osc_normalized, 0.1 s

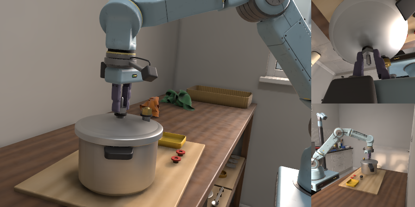R 542 332 192, 1 1 -100, -11 -99 -1, 22. Camera 220 852 335, 40 -89 -21, -90 -42 8

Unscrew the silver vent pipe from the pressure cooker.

[-0.015, -0.002, 0.000, -0.005, 0.000, 0.332, 1.00]
